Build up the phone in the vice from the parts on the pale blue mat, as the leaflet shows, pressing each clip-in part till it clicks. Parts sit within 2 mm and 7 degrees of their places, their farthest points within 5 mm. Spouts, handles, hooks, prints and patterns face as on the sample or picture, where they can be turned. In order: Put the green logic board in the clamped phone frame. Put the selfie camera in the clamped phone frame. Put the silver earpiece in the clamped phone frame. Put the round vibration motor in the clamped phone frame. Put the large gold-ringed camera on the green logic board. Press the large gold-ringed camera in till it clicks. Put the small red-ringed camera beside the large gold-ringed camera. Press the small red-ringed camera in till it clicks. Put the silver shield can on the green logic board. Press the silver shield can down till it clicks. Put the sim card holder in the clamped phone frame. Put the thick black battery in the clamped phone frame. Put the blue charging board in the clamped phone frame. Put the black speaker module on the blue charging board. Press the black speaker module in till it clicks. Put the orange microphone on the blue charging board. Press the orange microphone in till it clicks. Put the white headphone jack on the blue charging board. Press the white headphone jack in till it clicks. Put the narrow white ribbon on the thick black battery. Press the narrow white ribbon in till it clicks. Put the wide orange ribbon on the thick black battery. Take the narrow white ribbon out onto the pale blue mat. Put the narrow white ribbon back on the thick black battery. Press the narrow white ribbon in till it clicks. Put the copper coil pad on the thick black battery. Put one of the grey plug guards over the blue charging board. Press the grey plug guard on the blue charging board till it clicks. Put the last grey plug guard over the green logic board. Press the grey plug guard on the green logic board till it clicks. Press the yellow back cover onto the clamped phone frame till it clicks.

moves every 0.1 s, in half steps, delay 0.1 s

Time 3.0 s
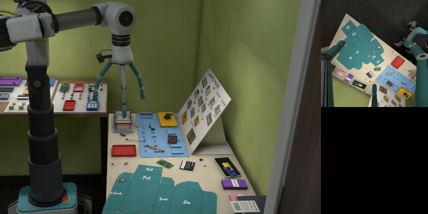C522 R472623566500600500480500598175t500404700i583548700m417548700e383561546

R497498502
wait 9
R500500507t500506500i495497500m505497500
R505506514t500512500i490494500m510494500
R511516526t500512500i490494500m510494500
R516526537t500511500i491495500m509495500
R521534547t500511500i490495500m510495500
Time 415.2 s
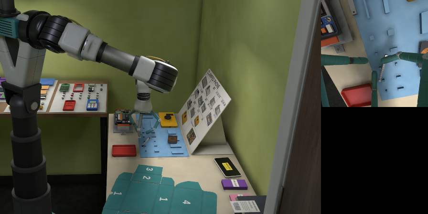C522 R489708666499600502572502431034t500476667i520512668m480512668e504603583

R503494490504542503500
R504494488506542503500
R504496488505542505500
R504496488506542503500
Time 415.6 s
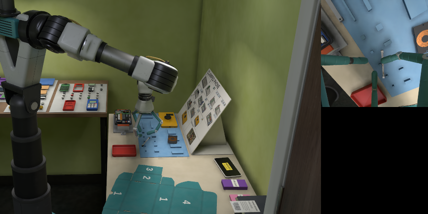C522 R490708664498600505552505415034t500476667i520512668m480512668e504602578

R504496488508544503500
R504498488508544503500
R502500486510542503500
R504498486510542501500
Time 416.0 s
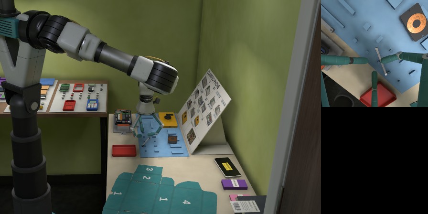C522 R491708662497599510527510404034t500476667i520512668m480512668e503600573

R502498488510542501500
R504500488512542500500
R502502488512542500500
R502502486512544500500
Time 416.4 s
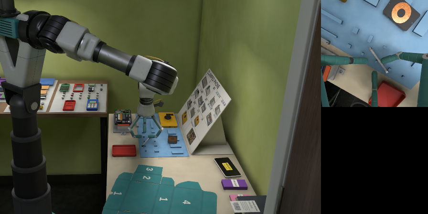C522 R492708661500599517501517401034t500476667i520512668m480512668e502598568

R500502488512544500500
R500504490512542498500
R499508492513536496500
R497512493509524497500
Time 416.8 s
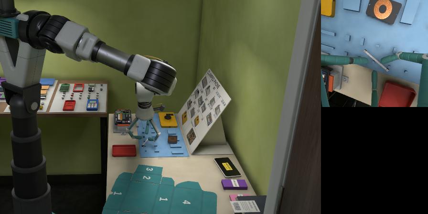C522 R493709659506597524475524406034t500476667i520512668m480512668e501597564

R499514496
R498510498
hold
hold
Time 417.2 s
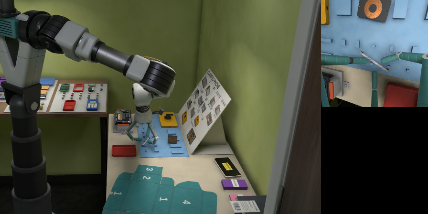C522 R494711659509596526468527409034t500476667i520512668m480512668e500598563

hold
R496500499t500502500i497498500m502498500
R498504502500502500500t500505500i496497500m504497500
R497510504i496497500m504498500
R497512504t500505500i496497500m504498500
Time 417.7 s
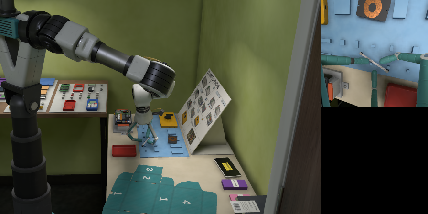C522 R494712659509596526467527410025t500481667i516509668m483509667e500598564

R497512504500502498500t500502499i496498498m503498498
R498508502t500510494i488493493m512493493
Rt500502499i497499499m502499499
Rt500507497i492496497m508496497
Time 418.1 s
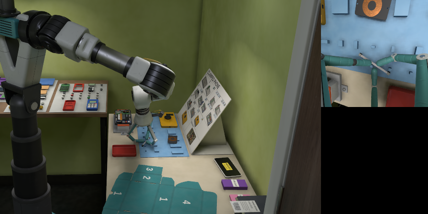C522 R494714659510596526467528410007t500488663i507504663m492504663e500600565

Rt500496504i506504504m495503504
Ri507504504
Ri510506506m494504504
Ri508505506
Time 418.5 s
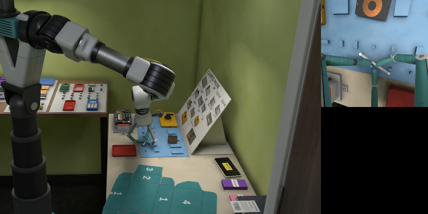C522 R494714659510596526467528410017t500485667i513507667m487507667e500600565

R498500500i502502501
Ri502501501
Rt500503500i498499501m502498500
Rt500505500i496498500m504497500
R498498500t500505500
